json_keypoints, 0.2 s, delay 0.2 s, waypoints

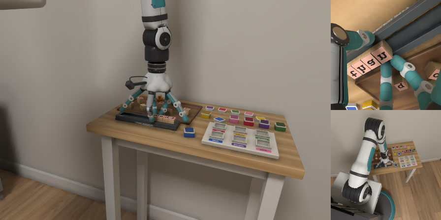R 506 -17 37, 3 0 -100, 89 46 2, 31, tips 0 -38 146, 112 -36 129, 8 13 147, -9 13 147, -112 -36 129. Base. Camera 18 -550 328, 66 66 -36, 72 -69 4
{"arm": {"points": [502.7, -17.7, 156.6, 483.4, -29.1, 36.1, 528.3, -5.8, 37.3], "thumb": [0.0, -38.3, 146.0], "index": [111.9, -36.5, 129.1], "middle": [8.4, 13.2, 146.7], "ring": [-8.9, 13.3, 147.1], "little": [-111.9, -36.5, 129.1]}, "base": [0.0, 0.0, 0.000]}

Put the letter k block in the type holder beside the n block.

{"arm": {"points": [509.0, -15.7, 181.1, 489.4, -27.3, 60.6, 534.8, -3.7, 61.8], "thumb": [0.0, -38.7, 146.3], "index": [111.5, -36.0, 129.6], "middle": [8.4, 13.4, 146.8], "ring": [-8.8, 13.6, 147.2], "little": [-111.5, -36.0, 129.6]}, "base": [0.1, 0.1, 0.000]}
